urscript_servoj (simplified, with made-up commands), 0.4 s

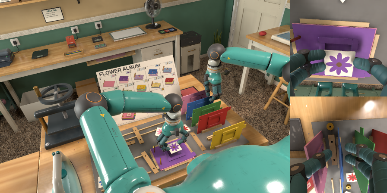R joints 90 67 -65 88 -85 94 42, 524 -277 1008, 1 1 -100, -100 1 -1, 22, tips 0 -20 146, 12 19 146, -12 18 146. L joints 114 37 -96 108 -79 69 -1, 381 5 932, 0 2 -100, -1 -100 -2, 43, tips 0 32 130, 12 -28 131, -12 -28 131. Torso joints 471. Base. Camera -157 262 1638, 78 -23 -59, -35 -93 -10
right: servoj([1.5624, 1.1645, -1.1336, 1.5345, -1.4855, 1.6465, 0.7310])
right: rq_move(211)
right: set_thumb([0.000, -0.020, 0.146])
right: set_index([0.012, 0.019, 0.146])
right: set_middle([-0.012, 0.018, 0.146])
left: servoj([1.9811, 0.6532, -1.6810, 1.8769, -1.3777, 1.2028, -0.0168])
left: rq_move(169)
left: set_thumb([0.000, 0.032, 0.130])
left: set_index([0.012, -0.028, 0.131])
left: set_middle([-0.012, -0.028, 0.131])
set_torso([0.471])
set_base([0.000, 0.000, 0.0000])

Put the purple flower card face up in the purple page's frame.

right: rq_move(212)
right: set_middle([-0.012, 0.019, 0.146])
left: servoj([1.9575, 0.6434, -1.6939, 1.8746, -1.4089, 1.1788, -0.0066])
left: rq_move(199)
left: set_thumb([0.000, 0.028, 0.128])
left: set_index([0.012, -0.024, 0.130])
left: set_middle([-0.012, -0.024, 0.130])
